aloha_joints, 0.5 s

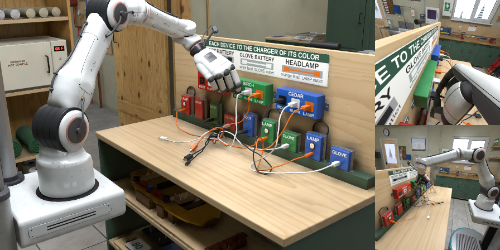R joints -22 31 77 -72 92 116, 747 87 195, 45 -5 -89, -15 -99 -2, 2, tips 23 49 154, 26 82 157, 9 64 89, -14 62 79, -31 59 72. Torso joints 517. Base. Camera -312 -1111 570, 55 78 -30, 81 -58 -2
[-0.387, 0.542, 1.340, -1.261, 1.597, 2.024, 0.02, 0.023, 0.049, 0.154, 0.026, 0.082, 0.157, 0.009, 0.064, 0.089, -0.014, 0.062, 0.079, -0.031, 0.059, 0.072, 0.517, 0.000, 0.000, 0.000]

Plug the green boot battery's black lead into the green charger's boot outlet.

[-0.380, 0.561, 1.310, -1.263, 1.600, 2.008, 0.00, 0.028, 0.079, 0.138, 0.033, 0.052, 0.137, 0.009, 0.064, 0.089, -0.014, 0.062, 0.079, -0.030, 0.059, 0.072, 0.517, 0.000, 0.000, 0.000]
